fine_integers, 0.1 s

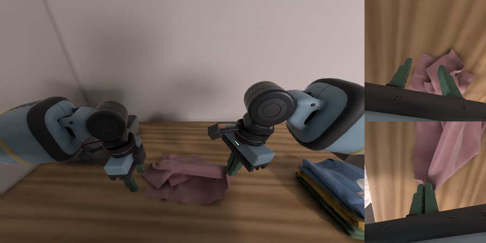R 481 -140 888, 5 10 -99, 96 28 7, 3. L 486 138 844, 2 -10 -100, 100 -2 2, 51. Base. Head 0 30. Camera 249 0 1181, 87 0 -50, 0 -100 0
48095,-14049,88808,-18612,-24997,-1671,255,48565,13778,84396,21888,21363,-827,5098,0,0,0,-3,5232

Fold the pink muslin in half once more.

48068,-15930,87648,-20283,-23603,-1713,206,48291,12081,83423,21918,21547,-774,5098,2,7,0,-2,5228
